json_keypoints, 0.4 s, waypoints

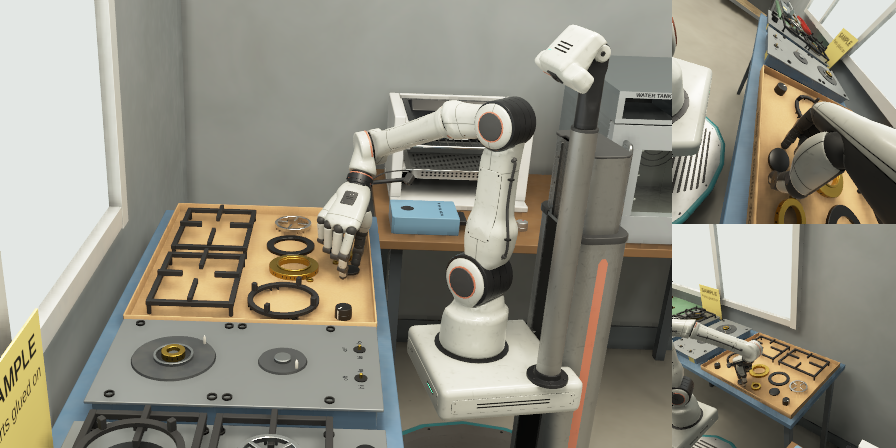R 317 -182 826, 1 0 -100, 57 82 1, 29, tips 21 32 177, 21 103 179, 9 62 105, -14 57 94, -30 55 84. Base. Camera 693 1607 1676, -17 -91 -38, -98 17 3
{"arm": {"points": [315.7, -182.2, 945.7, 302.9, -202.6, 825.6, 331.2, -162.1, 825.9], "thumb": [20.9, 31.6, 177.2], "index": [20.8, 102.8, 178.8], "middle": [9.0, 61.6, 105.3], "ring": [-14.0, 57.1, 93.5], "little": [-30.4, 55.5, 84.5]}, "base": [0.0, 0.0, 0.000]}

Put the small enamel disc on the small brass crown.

{"arm": {"points": [315.2, -182.7, 939.8, 307.9, -195.2, 819.8, 324.7, -171.2, 819.8], "thumb": [21.8, 36.9, 176.8], "index": [20.7, 93.9, 177.8], "middle": [9.2, 61.7, 105.4], "ring": [-14.8, 57.2, 93.6], "little": [-30.1, 55.5, 84.5]}, "base": [0.0, -0.1, 0.000]}
